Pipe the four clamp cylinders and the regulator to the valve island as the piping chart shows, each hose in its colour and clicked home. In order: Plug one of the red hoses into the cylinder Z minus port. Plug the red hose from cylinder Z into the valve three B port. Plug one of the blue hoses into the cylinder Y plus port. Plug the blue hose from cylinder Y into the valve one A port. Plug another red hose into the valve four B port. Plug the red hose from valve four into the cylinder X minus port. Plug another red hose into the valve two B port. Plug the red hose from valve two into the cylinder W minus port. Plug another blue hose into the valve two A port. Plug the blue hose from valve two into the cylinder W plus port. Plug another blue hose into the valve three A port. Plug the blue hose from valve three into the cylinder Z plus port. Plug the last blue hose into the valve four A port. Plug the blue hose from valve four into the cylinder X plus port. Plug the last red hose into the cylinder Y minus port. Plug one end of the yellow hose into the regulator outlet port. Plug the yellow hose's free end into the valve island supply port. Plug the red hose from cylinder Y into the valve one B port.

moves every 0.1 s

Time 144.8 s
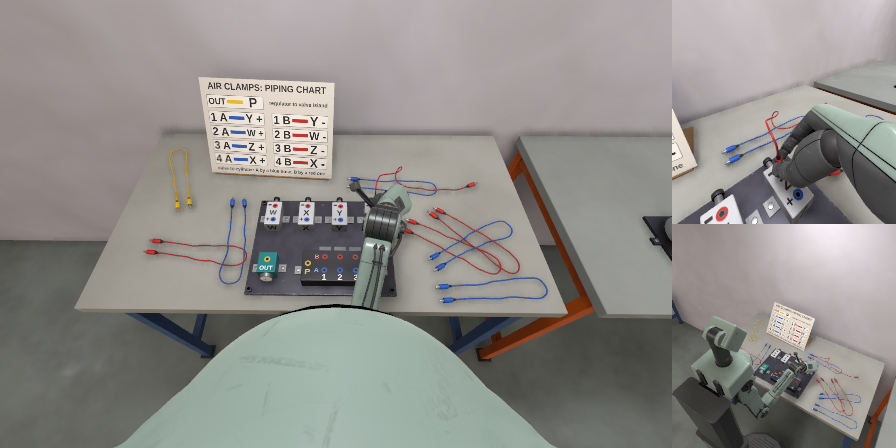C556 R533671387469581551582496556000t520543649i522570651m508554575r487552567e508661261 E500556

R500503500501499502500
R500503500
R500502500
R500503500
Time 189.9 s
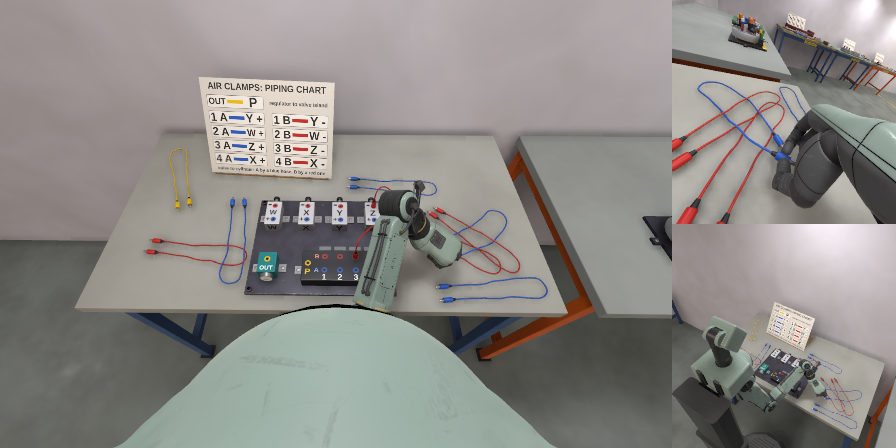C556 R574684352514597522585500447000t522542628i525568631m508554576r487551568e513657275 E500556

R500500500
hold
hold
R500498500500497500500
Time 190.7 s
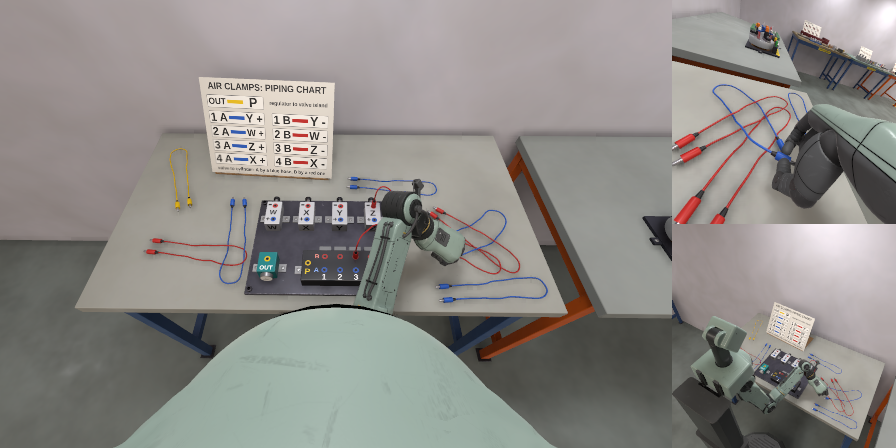C556 R575682353511597523590500457000t522542628i525568631m508554576r487552568e513658273 E500556

R509480514500477500500
R511477518500476500500
R513474520499476499500
R512467520497478497500
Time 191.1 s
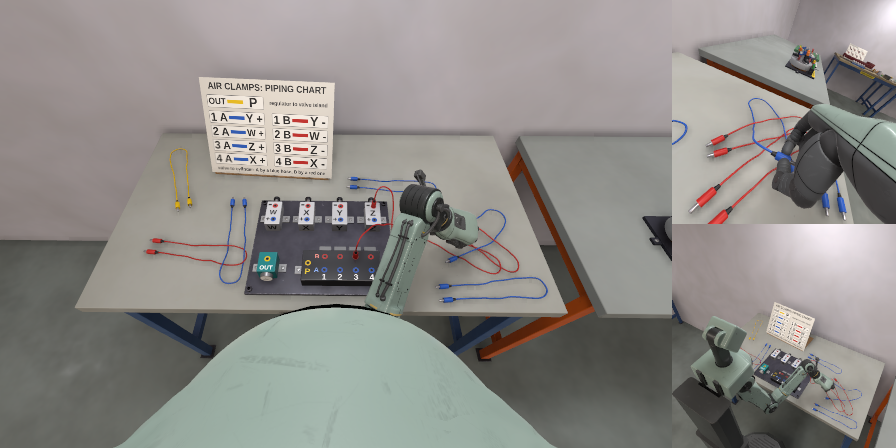C556 R580671361502597524600500496000t522542628i525568631m508554576r487552568e517657275 E500556

R510460518494482496500
R507452515490485494500
R504445513488488491500
R502438509486491488500
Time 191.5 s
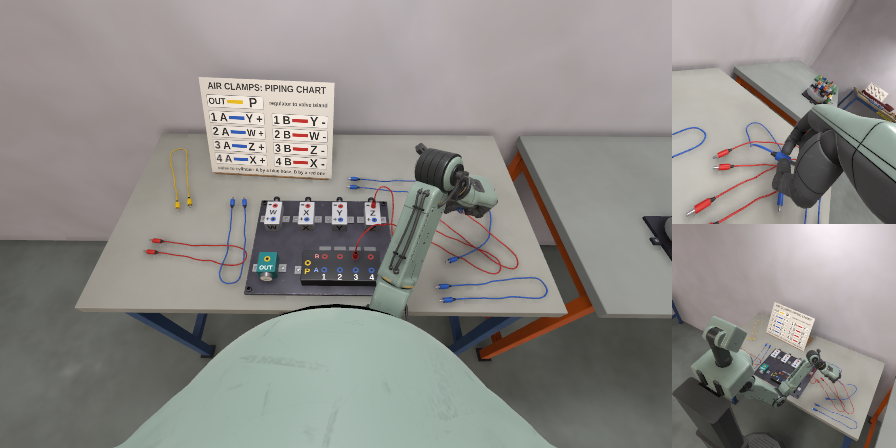C556 R583650367507599511597491520000t522542628i525568631m508554576r487552568e523650289 E500556

R500435506485494487500
R497434503485495486500
R495435500485495486500
R495435498485496485500
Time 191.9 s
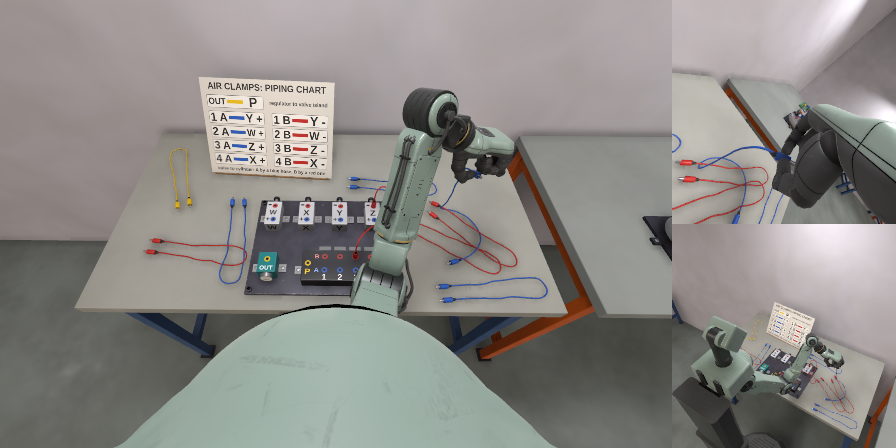C556 R583620368527596490592477533000t522542628i525568631m508554576r487552568e524638307 E500556

R494435496486497485500
R493435495487498484500
R493436493488499484500
R492437490489499484500
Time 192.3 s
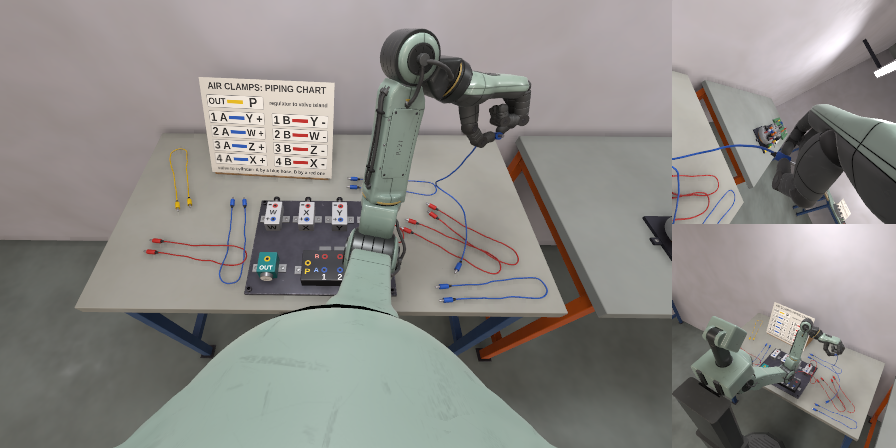C556 R582594365547585475584465541000t522542628i525568631m508554576r487552568e520626321 E500556

R490439487489499484500
R490443486491500485500
R490448486493501488500
R491454486495501491500
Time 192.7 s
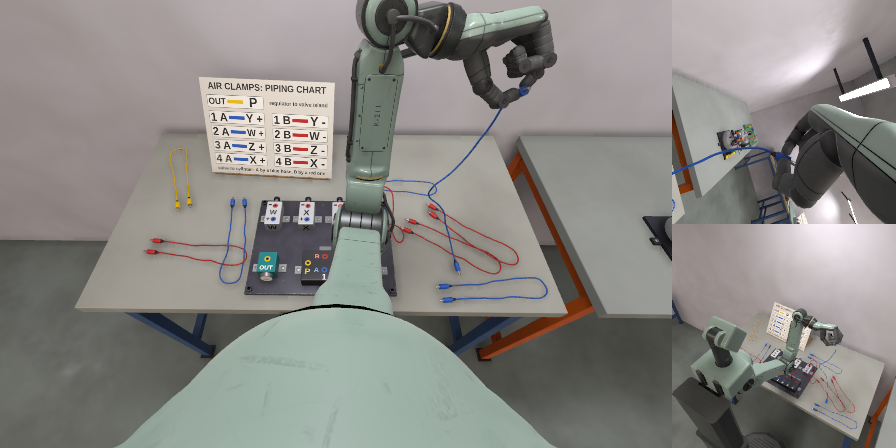C556 R578564358565566464574453548000t522542628i525568631m508554576r487552568e514617329 E500556

R492460486497500494500
R493465487498500496500
R494468488
R494469489
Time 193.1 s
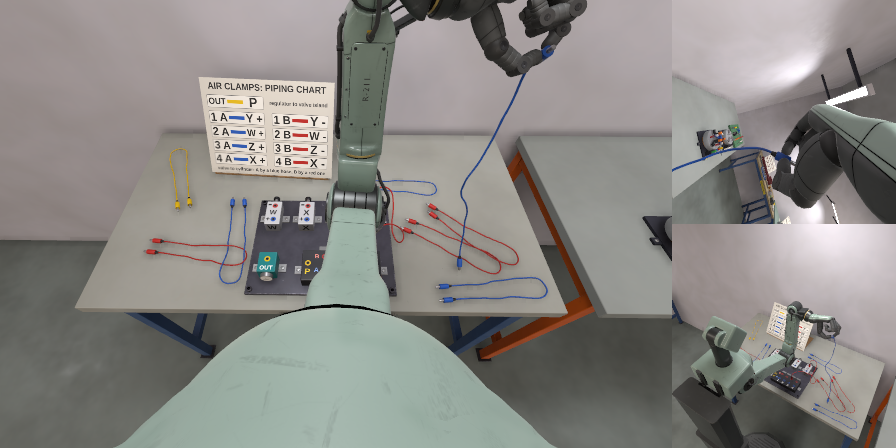C556 R574547352569561462571450549000t522542628i525568631m508554576r487552568e511608334 E500556

R493468489
R493465489
R494463488
R494461489
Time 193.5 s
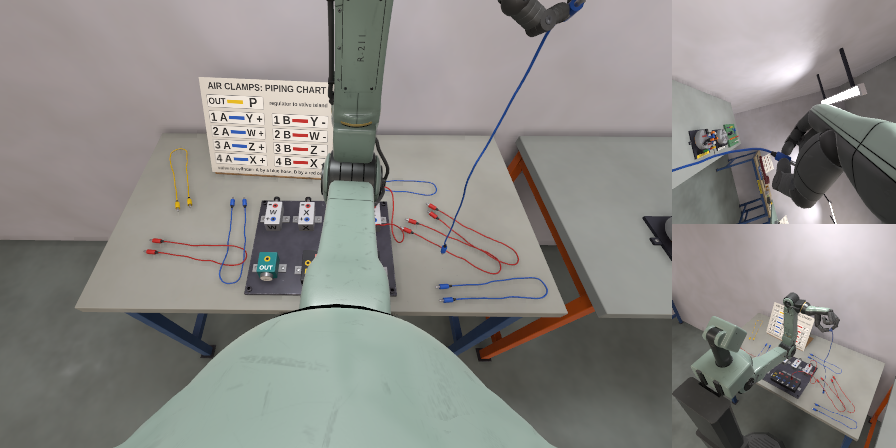C556 R572532347569561462571450549000t522542628i525568631m508554576r487552568e510594340 E500556

R494459490
R495459492
R497461493
R498467495
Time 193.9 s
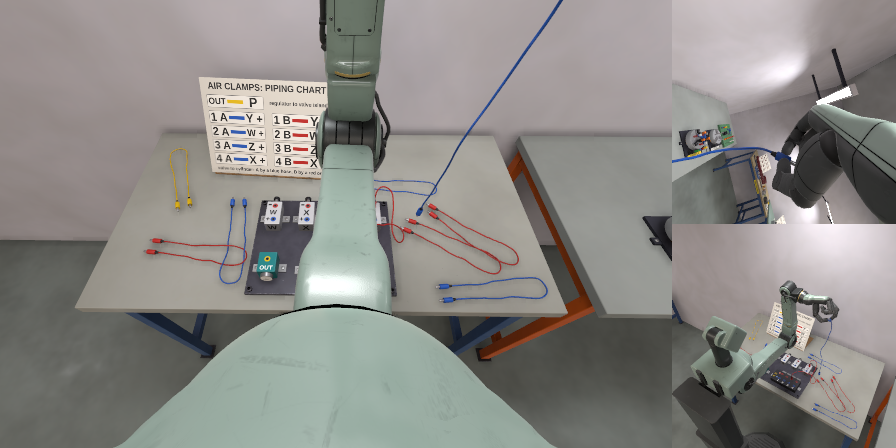C556 R569514343569561462572450549000t522542628i525568631m508554576r487552568e508577345 E500556

R499474498
R500482500
R500488500
hold
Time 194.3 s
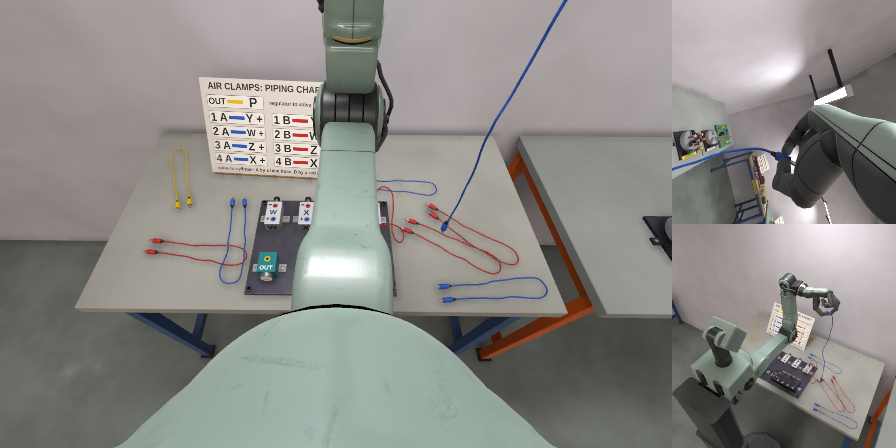C556 R569505343569561461572450549000t522542628i525568631m508554576r487552568e508568346 E500556

hold
hold
Rt503510496
R500499500
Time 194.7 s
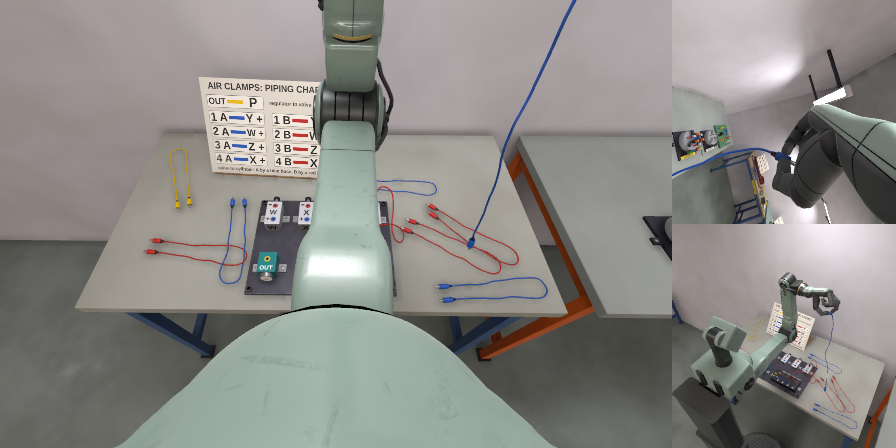C556 R569505343569561462571450549000t522542628i525568631m508554576r487552568e508568346 E500556

hold
hold
hold
hold
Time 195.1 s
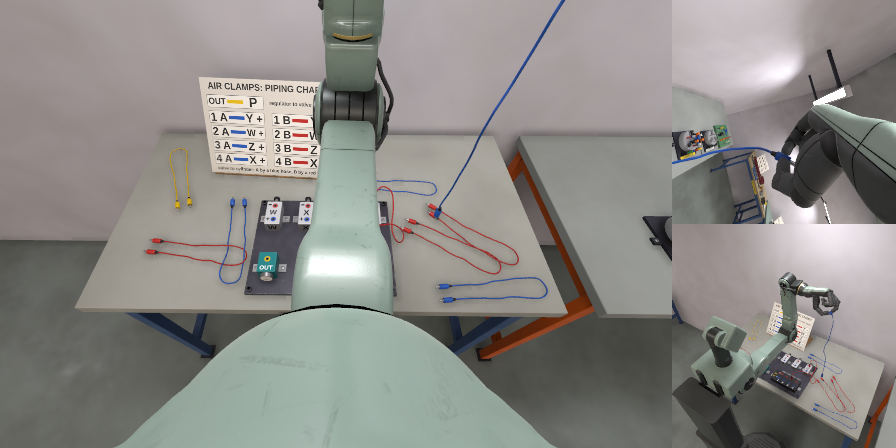C556 R569505343569561462571450549000t523542628i525568631m508554576r487552568e508568346 E500556

hold
hold
hold
hold
